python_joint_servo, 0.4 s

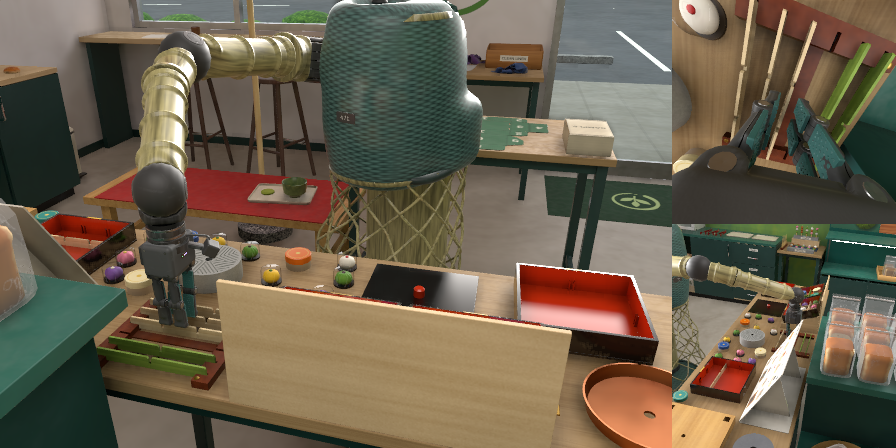R joints 100 -4 58 53 -61 -72 -64, 908 167 895, 0 -1 -100, 92 39 0, 22. Torso joints 639. Base. Camera 1409 929 1460, -71 -57 -42, -62 78 -1
arm.servo_j([1.754, -0.062, 1.011, 0.932, -1.064, -1.254, -1.110])
arm.gripper.move(0.022)
torso.move(0.639)
base.move(0.000, 0.000, 0.000)

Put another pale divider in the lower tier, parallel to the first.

arm.servo_j([1.731, -0.071, 0.995, 0.916, -1.064, -1.234, -1.111])
arm.gripper.move(0.000)
